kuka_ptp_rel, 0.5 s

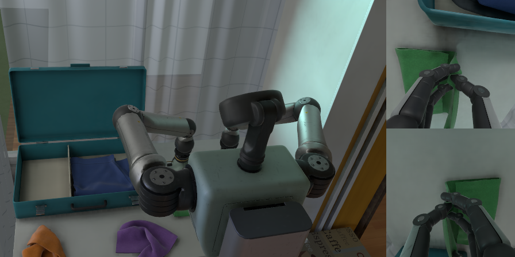R joints 95 30 -118 100 -66 -8 -20, 536 -177 101, 12 -7 -99, -99 0 -12, 1, tips 0 -6 144, 23 -9 140, 0 13 147, -23 -3 144. L joints 91 11 -115 89 -63 -5 -12, 537 28 84, 11 -1 -99, 99 1 11, 2, tips 0 8 145, 23 8 141, 0 -11 147, -23 2 144. Torso joints 786. Base. Camera -677 455 1320, 75 -29 -59, -26 -96 13

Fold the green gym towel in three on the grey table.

R: PTP_REL {A1 -1.42, A2 2.12, A3 -3.62, A4 14.75, A5 1.65, A6 -18.84, A7 10.91}
R: GRIP(0.0)
L: PTP_REL {A1 -1.32, A2 0.97, A3 -2.35, A4 13.15, A5 0.76, A6 -17.51, A7 11.00}
L: GRIP(0.0)
SET_torso({t1 3.9})
